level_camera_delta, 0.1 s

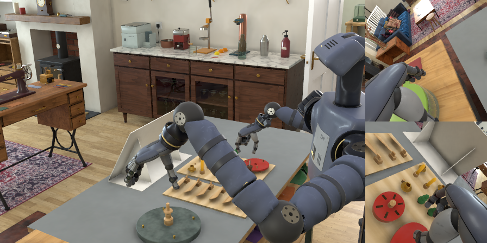R 264 817 1811, -3 100 0, -98 -3 21, 32, tips 15 14 125, 15 79 125, 6 44 74, -10 40 66, -22 39 60. L -89 539 1012, 0 100 0, 94 0 -35, 96, tips 15 12 123, 21 -106 124, 4 -106 125, -13 -107 122, -28 -104 102. Base. Camera 930, -1 35 94, 100 3 0

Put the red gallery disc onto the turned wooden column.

R536524523500504499501t500500499i500500500m500500499r500500500l501500500 L500500500
